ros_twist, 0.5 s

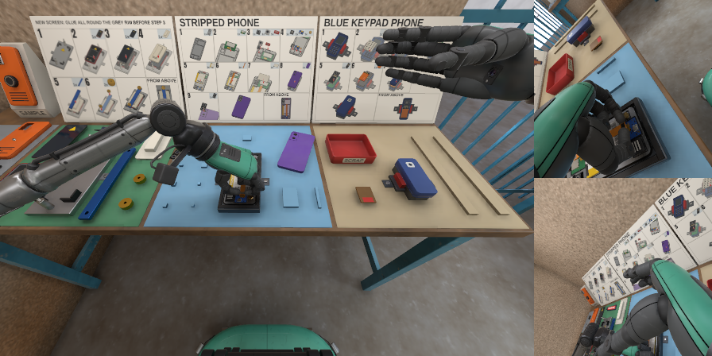R 452 -178 1137, 0 100 -1, 100 0 -10, 96, tips 15 -12 123, 21 106 124, 4 106 125, -13 107 122, -28 104 102. L 438 55 847, 0 0 -100, 0 100 0, 2, tips 17 -34 106, 18 -57 108, 6 -45 63, -10 -43 56, -22 -42 51. Base. Head 0 38. Camera 174 0 1220, 64 0 -76, 0 -100 0

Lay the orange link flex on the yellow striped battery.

right_twist: {linear: {x: 0.000, y: 0.000, z: 0.000}, angular: {x: 0.00, y: 0.00, z: 0.00}}
right_gripper: {position: 0.096}
right_thumb: {thumb_x: 0.000, thumb_y: 0.000, thumb_z: 0.000}
right_index: {index_x: 0.000, index_y: 0.000, index_z: 0.000}
right_middle: {middle_x: 0.000, middle_y: 0.000, middle_z: 0.000}
right_ring: {ring_x: 0.000, ring_y: 0.000, ring_z: 0.000}
right_little: {little_x: 0.000, little_y: 0.000, little_z: 0.000}
left_twist: {linear: {x: -0.001, y: 0.000, z: -0.010}, angular: {x: 0.00, y: 0.00, z: 0.00}}
left_gripper: {position: 0.000}
left_thumb: {thumb_x: 0.000, thumb_y: 0.000, thumb_z: 0.000}
left_index: {index_x: 0.000, index_y: 0.000, index_z: 0.000}
left_middle: {middle_x: 0.000, middle_y: 0.000, middle_z: 0.000}
left_ring: {ring_x: 0.000, ring_y: 0.000, ring_z: 0.000}
left_little: {little_x: 0.000, little_y: 0.000, little_z: 0.000}
cmd_vel: {linear: {x: 0.000, y: 0.000}, angular: {z: 0.000}}
head: {pan: 0.00, tilt: 0.00}
